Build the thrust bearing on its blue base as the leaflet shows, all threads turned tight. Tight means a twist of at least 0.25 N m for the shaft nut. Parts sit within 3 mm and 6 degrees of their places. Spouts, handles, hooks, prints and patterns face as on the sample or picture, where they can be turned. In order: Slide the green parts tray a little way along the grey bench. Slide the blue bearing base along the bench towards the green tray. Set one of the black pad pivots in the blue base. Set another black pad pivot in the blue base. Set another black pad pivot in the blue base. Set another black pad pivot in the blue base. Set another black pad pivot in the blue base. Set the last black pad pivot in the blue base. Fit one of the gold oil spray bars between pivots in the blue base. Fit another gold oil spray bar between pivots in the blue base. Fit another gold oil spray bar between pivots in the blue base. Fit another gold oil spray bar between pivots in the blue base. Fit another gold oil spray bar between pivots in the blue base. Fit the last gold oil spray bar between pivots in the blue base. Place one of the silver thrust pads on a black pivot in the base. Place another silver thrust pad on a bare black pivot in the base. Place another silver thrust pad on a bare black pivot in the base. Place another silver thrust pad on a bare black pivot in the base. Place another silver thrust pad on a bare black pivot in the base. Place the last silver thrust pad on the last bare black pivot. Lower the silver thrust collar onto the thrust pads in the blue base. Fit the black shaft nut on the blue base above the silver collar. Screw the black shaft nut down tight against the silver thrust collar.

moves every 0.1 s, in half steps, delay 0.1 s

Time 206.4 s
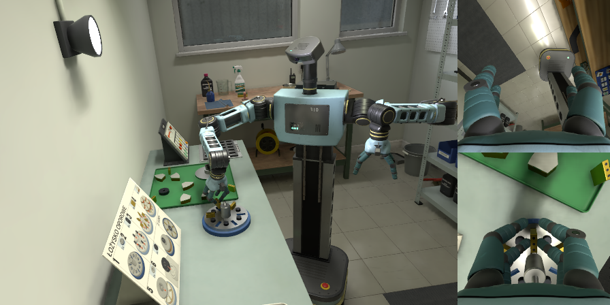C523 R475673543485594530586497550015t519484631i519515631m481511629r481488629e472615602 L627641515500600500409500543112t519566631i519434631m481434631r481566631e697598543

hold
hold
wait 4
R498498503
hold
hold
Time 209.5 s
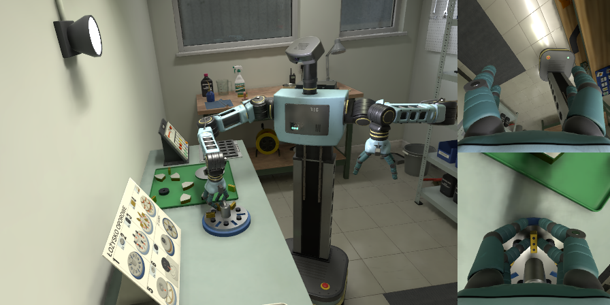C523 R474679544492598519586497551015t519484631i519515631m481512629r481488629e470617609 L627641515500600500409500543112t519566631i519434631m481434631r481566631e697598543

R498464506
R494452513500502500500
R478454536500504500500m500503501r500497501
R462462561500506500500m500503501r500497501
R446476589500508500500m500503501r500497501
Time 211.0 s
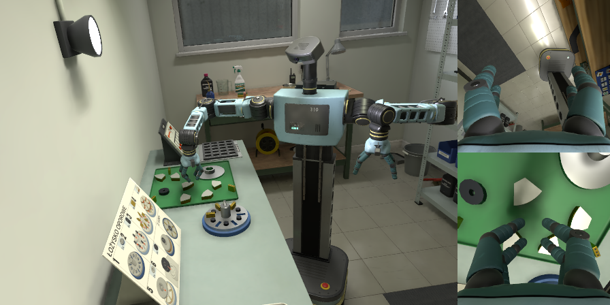C523 R444669592495598519594498535025t519479631i519520631m481520631r481480631e469605654 L627641515500600500409500543112t519566631i519434631m481434631r481566631e697598543

R431498613501514503500
R431498613501514503500e527486553
R433498614500514500500
R433498614500514500500
R433498614502512501500
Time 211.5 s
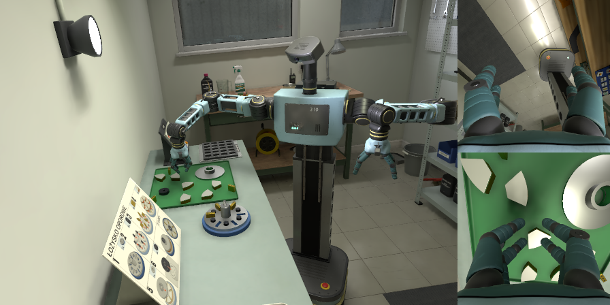C523 R429669616496598519597499525025t519479631i519520631m481520631r481480631e475600667 L627641515500600500409500543112t519566631i519434631m481434631r481566631e697598543

R431498613501512503500
R432498611501512503500
R436502602501510503500
R444504590501508503500
R457512572501506503500
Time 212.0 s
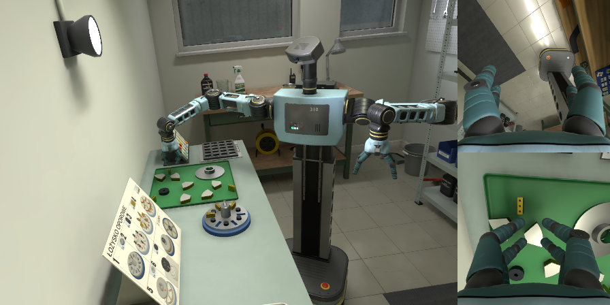C523 R414669640498598519599499516025t519479631i519520631m481520631r481480631e477599671 L627641515500600500409500543112t519566631i519434631m481434631r481566631e697598543

R470518554
R482524533502502501500
R491524516502502501500
R498520506
R502514501
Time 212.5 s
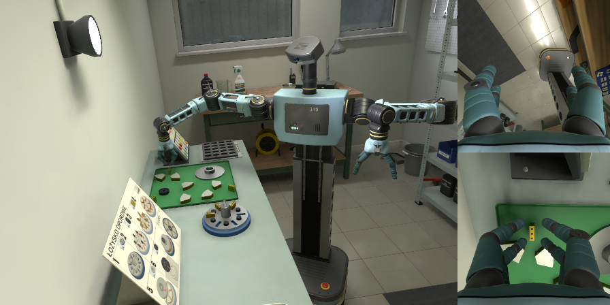C523 R407673651498598520599499512025t519479631i519520631m481520631r481480631e476599669 L627641515500600500409500543112t519566631i519434631m481434631r481566631e697598543

R503508499
R503504499
hold
R502500501
hold
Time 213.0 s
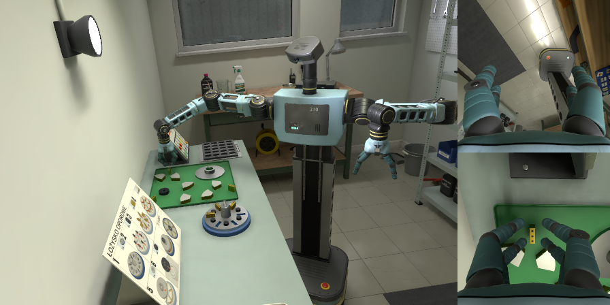C523 R407676651498598520599500512025t519479631i519520631m481520631r481480631e476600668 L627641515500600500409500543112t519566631i519434631m481434631r481566631e697598543

hold
hold
hold
R504498501
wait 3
R500508500
R499520502499502502500
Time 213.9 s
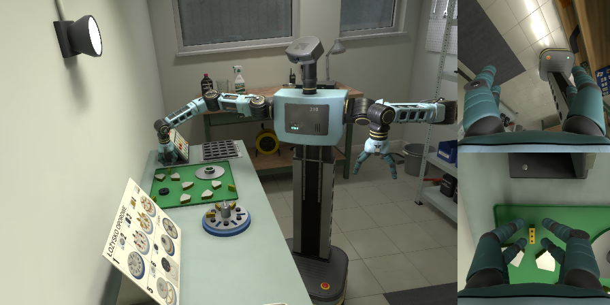C523 R407676651498598520599500512025t519479631i519520631m481520631r481480631e476600669 L627641515500600500409500543112t519566631i519434631m481434631r481566631e697598543

R499530502
R501530503
R502524501
R502516501
hold
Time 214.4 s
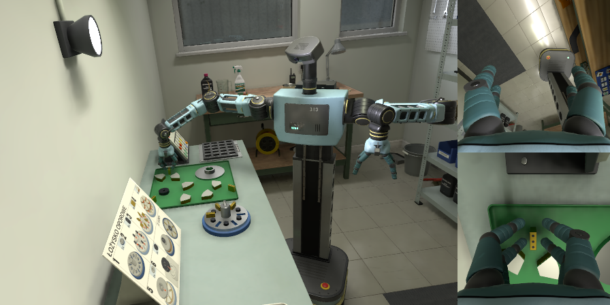C523 R406682651498598519599500511025t519479631i519520631m481520631r481480631e475601667 L627641515500600500409500543112t519566631i519434631m481434631r481566631e697598543

hold
hold
Rt500505500i500495500m500492501r500507501
Rm500486495r500514495
Rm500486495r500514495
Rm500486494r500514494
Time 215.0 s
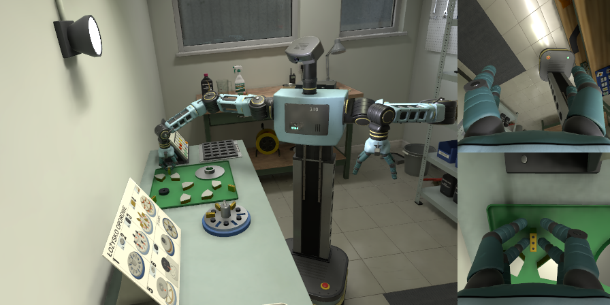C523 R406683651497598520599500511017t519483631i519517631m481512630r481487630e474601666 L627641515500600500409500543112t519566631i519434631m481434631r481566631e697598543

Rm500486494r500514494
hold
Rm500487494
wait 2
R503492499
R503482499
R502468501
R504452501500498500500
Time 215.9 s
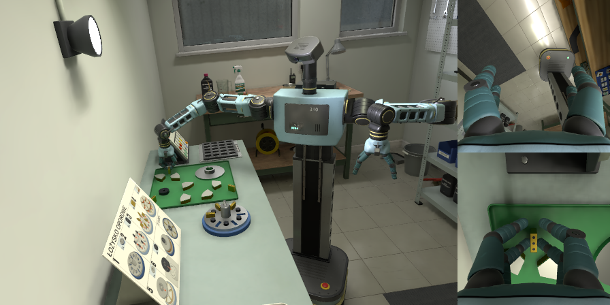C523 R406681651497598520599500511015t519484631i519515631m481511629r481488629e475601667 L627641515500600500409500543112t519566631i519434631m481434631r481566631e697598543

R508434489500490500500e512496521
R517422473500478500500
R526426445502466501500
R538440424503458499500
R544460409503456499500
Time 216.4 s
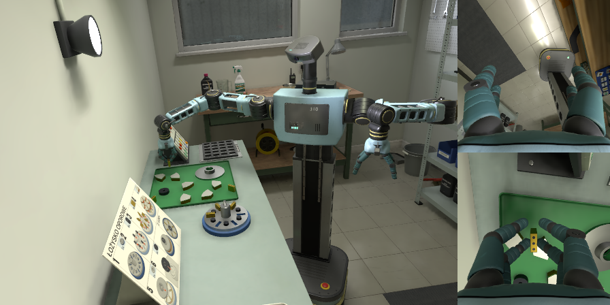C523 R409667645494598520597501525015t519484631i519515631m481511629r481488629e477599671 L627641515500600500409500543112t519566631i519434631m481434631r481566631e697598543

R547478404503454499500
R546490403503454499500
R546496405502454501500
R545498407502454501500
R546498410502454501500
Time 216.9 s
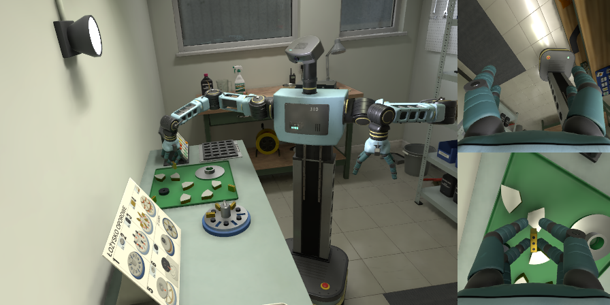C523 R418664624487597519583500556015t519484631i519515631m481511629r481488629e477598670 L627641515500600500409500543112t519566631i519434631m481434631r481566631e697598543

R544498412502454501500
R543498413502454501500
R542498415502454501500
R542498415502454501500
R542496415501454503500
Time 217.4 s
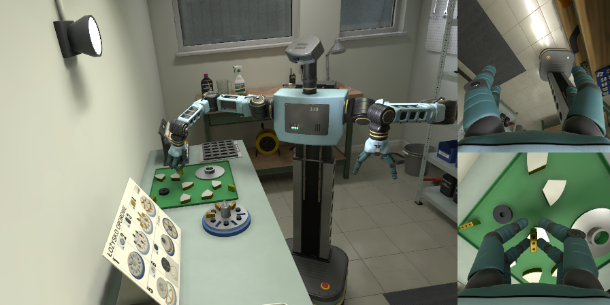C523 R427664605479597515558499581015t519484631i519515631m481511629r481488629e474600665 L627641515500600500409500543112t519566631i519434631m481434631r481566631e697598543

R541496416499454502500
R543498418499454502500
R543498418501454503500
R543498418501452503500
R543498418501452503500
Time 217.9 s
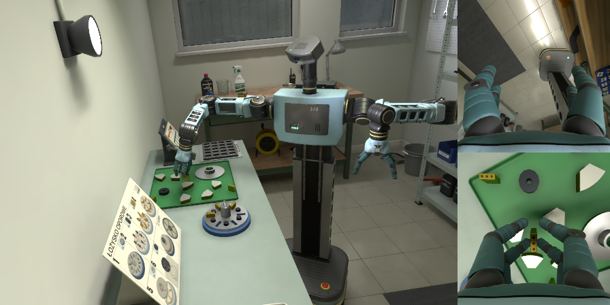C523 R436663586474596508527499596015t519484631i519515631m481511629r481488629e470603657 L627641515500600500409500543112t519566631i519434631m481434631r481566631e697598543

R543498418499454502500
R543498418499454502500
R543496418498454503500
R545498417499454504500
R545498417499454504500
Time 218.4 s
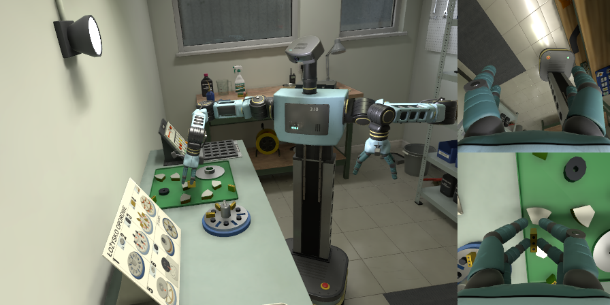C523 R444663568471596498492499600015t519484631i519515631m481511629r481488629e466607646 L627641515500600500409500543112t519566631i519434631m481434631r481566631e697598543

R547498415499454502500
R547496415499454502500e495512441
R549496415498454503500e497508437
R551498413498454503500e500504434
R552498412498454503500e504510432
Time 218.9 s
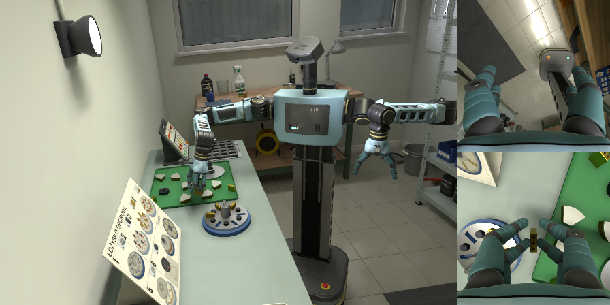C523 R454663548471595488458499591015t519484631i519515631m481511629r481488629e465610633 L627641515500600500409500543112t519566631i519434631m481434631r481566631e697598543

R551498409498454503500
R553496406496452502500
R556498402496452502500
R557500403496454502500
R554508408496458502500
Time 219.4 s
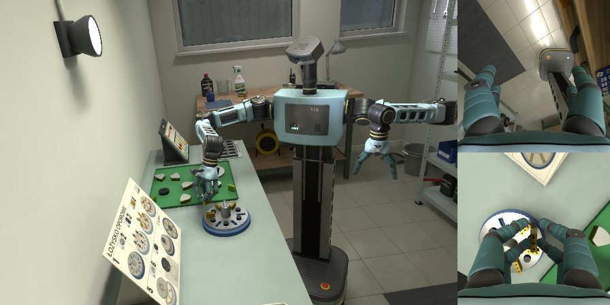C523 R466663527475594477429499571015t519484631i519515631m481511629r481488629e467613617 L627641515500600500409500543112t519566631i519434631m481434631r481566631e697598543

R550516418497464501500
R538526434497470501500
R529534455497476501500
R517536475497484501500
R507532490497490501500
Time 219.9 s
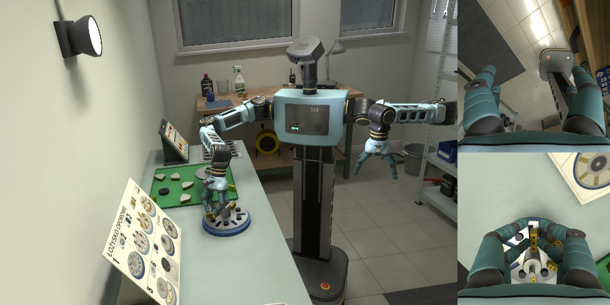C523 R475668511481594471414499551015t519484631i519515631m481511629r481488629e471615604 L627641515500600500409500543112t519566631i519434631m481434631r481566631e697598543

R501522498
R502514501
R501508503
R501504503
R501502503
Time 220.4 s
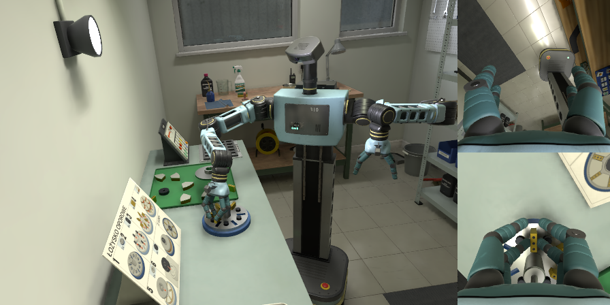C523 R476672510482593469413499549015t519484631i519515631m481511629r481488629e472618603 L627641515500600500409500543112t519566631i519434631m481434631r481566631e697598543

hold
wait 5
R498498503
hold
hold
hold
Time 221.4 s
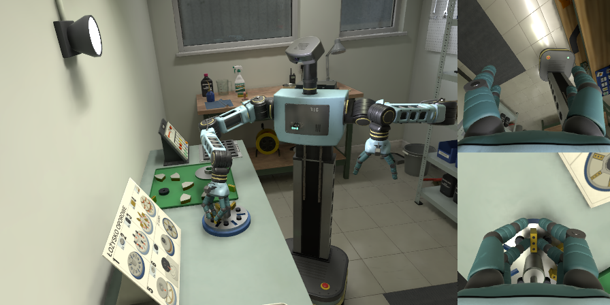C523 R475673510482593469413499549015t519484631i519515631m481511629r481488629e472618603 L627641515500600500409500543112t519566631i519434631m481434631r481566631e697598543

R501506503499500502500
R502512504496498502500
R502516504
R501514506
R501510506501500498500
